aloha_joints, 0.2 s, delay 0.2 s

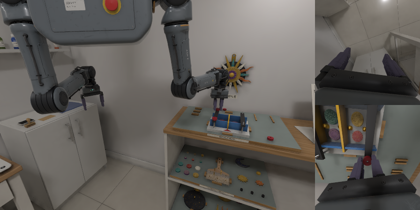R joints 3 5 47 90 13 -96 -45, 310 -574 100, 0 0 -100, 27 96 0, 25. L joints -11 -4 -2 115 -16 -105 46, 360 200 148, 0 0 -100, -50 87 0, 94. Torso joints 615. Base. Camera -567 -134 456, 94 -6 -33, -8 -100 -4
[-0.196, -0.065, -0.029, 2.006, -0.274, -1.824, 0.803, 1.00, 0.046, 0.081, 0.819, 1.578, 0.235, -1.667, -0.781, 0.26, 0.615, 0.000, 0.000, 0.000]

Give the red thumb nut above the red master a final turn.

[-0.197, -0.064, -0.028, 2.006, -0.274, -1.824, 0.803, 1.00, 0.040, 0.093, 0.778, 1.572, 0.389, -1.669, -0.547, 0.00, 0.616, 0.000, 0.000, 0.000]
